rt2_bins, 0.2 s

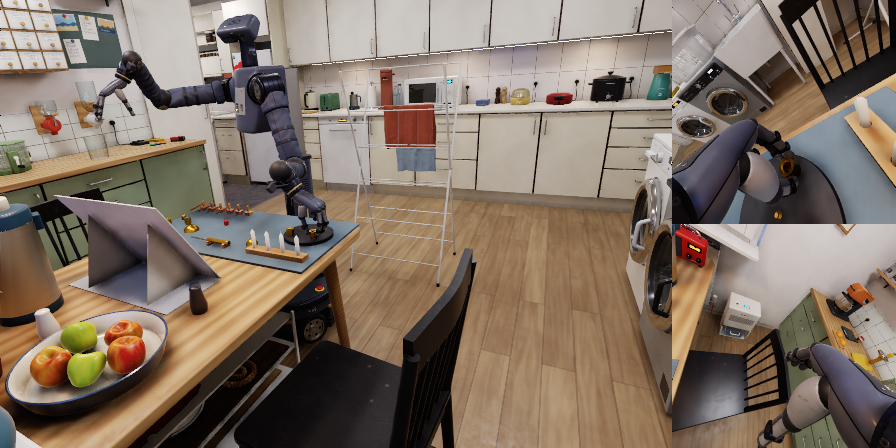R 608 -60 1187, 0 0 -100, 100 0 0, 96, tips 15 -12 123, 21 106 124, 4 106 125, -13 107 122, -28 104 102. L 176 695 801, 0 0 -100, 60 -80 -1, 21, tips 15 -24 124, 24 -61 126, 7 -60 126, -10 -40 66, -22 -39 60. Base. Camera 719 1753 1270, -48 -80 -35, -84 53 -7

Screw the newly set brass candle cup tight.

0 128 128 128 128 128 128 0 128 128 128 128 128 128 128 128 128 128 128 128 128 128 128 128 128 128 128 128 44 245 128 120 126 127 132 127 128 130 127 128 128 126 129 128 127 128 128 128
